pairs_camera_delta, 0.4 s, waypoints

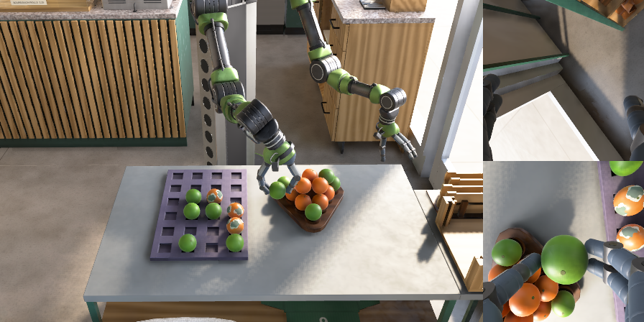R 106 79 1379, 1 87 49, -99 -6 11, 45, tips 0 -31 145, 12 30 147, -12 31 146. L 609 -17 1848, 36 92 12, -50 8 86, 126, tips 0 75 145, 12 -74 147, -12 -74 147. Camera 1781, -1 -81 -59

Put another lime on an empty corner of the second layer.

R: position x=+102 y=-17 z=+14 rotation rx=-3.3 ry=-11.3 rz=-7.2 grip=-15 thumb thumb_x=+0 thumb_y=+5 thumb_z=-2 index index_x=+0 index_y=-6 index_z=-1 middle middle_x=+0 middle_y=-4 middle_z=+0 | L: position x=+0 y=+0 z=+0
